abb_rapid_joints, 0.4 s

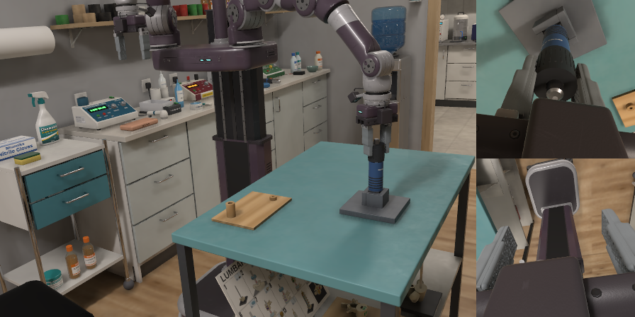R joints -23 5 15 118 0 42 23, 344 -65 444, 0 0 -100, 0 -100 0, 94. L joints 69 74 13 48 0 44 -20, 250 685 174, 0 0 -100, 76 -66 0, 40. Torso joints 977. Base. Camera 1405 1013 537, -79 -53 -30, -53 84 -7
T_ROB_R: MoveAbsJ [-23.1,5.3,14.5,118.3,0.1,41.9,23.0], vmax, fine, tool0;
T_ROB_R: g_MoveTo 94.0;
T_ROB_L: MoveAbsJ [69.0,74.0,13.1,48.3,0.0,44.2,-20.0], vmax, fine, tool0;
T_ROB_L: g_MoveTo 40.3;
Set_torso [977.4];
Set_base [0.0,0.0,0.0];

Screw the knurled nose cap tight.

T_ROB_L: MoveAbsJ [69.0,74.7,12.7,47.5,0.0,45.5,-71.3], vmax, fine, tool0;
T_ROB_L: g_MoveTo 30.4;
Set_base [0.0,0.1,0.0];
